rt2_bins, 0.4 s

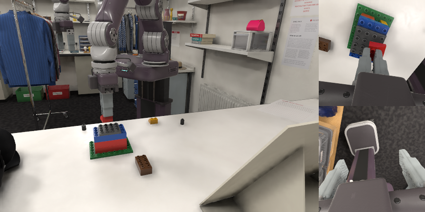R 306 -171 269, 0 0 -100, 0 -100 0, 94. L 467 346 124, 1 0 -100, -37 -93 0, 9. Base. Camera 827 843 364, -73 -59 -34, -64 77 3

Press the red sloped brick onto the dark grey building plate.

0 128 128 128 128 128 128 0 118 135 122 127 129 101 254 128 128 128
